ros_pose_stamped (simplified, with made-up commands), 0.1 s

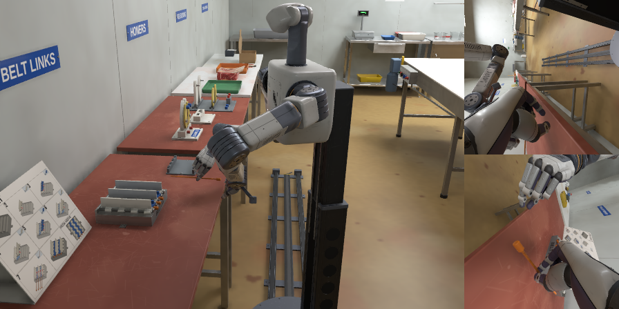R 392 -183 74, 51 -17 -84, 31 95 0, 0, tips 15 39 125, 16 54 126, 7 44 69, -10 41 61, -22 40 55. L 302 -39 50, 47 -49 -73, 72 70 0, 5, tips 15 -33 124, 15 -61 125, 6 -43 74, -10 -40 66, -21 -39 59. Base. Camera 610 1558 848, -19 -91 -36, -98 20 0
right_pose: {position: {x: 0.3919, y: -0.1829, z: 0.0742}, orientation: {x: 0.152, y: 0.948, z: -0.045, w: 0.275}}
right_gripper: {position: 0.0000}
right_thumb: {thumb_x: 0.0150, thumb_y: 0.0393, thumb_z: 0.1247}
right_index: {index_x: 0.0162, index_y: 0.0539, index_z: 0.1262}
right_middle: {middle_x: 0.0067, middle_y: 0.0440, middle_z: 0.0689}
right_ring: {ring_x: -0.0099, ring_y: 0.0411, ring_z: 0.0615}
right_little: {little_x: -0.0217, little_y: 0.0403, little_z: 0.0554}
left_pose: {position: {x: 0.3018, y: -0.0389, z: 0.0501}, orientation: {x: 0.363, y: 0.857, z: -0.144, w: 0.337}}
left_gripper: {position: 0.0045}
left_thumb: {thumb_x: 0.0150, thumb_y: -0.0327, thumb_z: 0.1242}
left_index: {index_x: 0.0154, index_y: -0.0610, index_z: 0.1252}
left_middle: {middle_x: 0.0064, middle_y: -0.0434, middle_z: 0.0741}
left_ring: {ring_x: -0.0097, ring_y: -0.0401, ring_z: 0.0661}
left_little: {little_x: -0.0212, little_y: -0.0394, little_z: 0.0593}
base: {forward: 0.0000, left: 0.0000, turn_left: 0.000}

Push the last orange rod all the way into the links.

right_pose: {position: {x: 0.4025, y: -0.1335, z: 0.0743}, orientation: {x: 0.151, y: 0.949, z: -0.043, w: 0.273}}
right_gripper: {position: 0.0002}
right_thumb: {thumb_x: 0.0158, thumb_y: 0.0463, thumb_z: 0.1227}
right_index: {index_x: 0.0171, index_y: 0.0472, index_z: 0.1242}
right_middle: {middle_x: 0.0066, middle_y: 0.0440, middle_z: 0.0692}
right_ring: {ring_x: -0.0100, ring_y: 0.0407, ring_z: 0.0616}
right_little: {little_x: -0.0214, little_y: 0.0403, little_z: 0.0552}
left_pose: {position: {x: 0.3018, y: -0.0390, z: 0.0503}, orientation: {x: 0.363, y: 0.857, z: -0.145, w: 0.337}}
left_gripper: {position: 0.0049}
left_thumb: {thumb_x: 0.0144, thumb_y: -0.0318, thumb_z: 0.1243}
left_index: {index_x: 0.0151, index_y: -0.0612, index_z: 0.1252}
left_middle: {middle_x: 0.0063, middle_y: -0.0435, middle_z: 0.0739}
left_ring: {ring_x: -0.0098, ring_y: -0.0403, ring_z: 0.0661}
left_little: {little_x: -0.0212, little_y: -0.0395, little_z: 0.0599}
base: {forward: -0.0001, left: -0.0001, turn_left: 0.000}
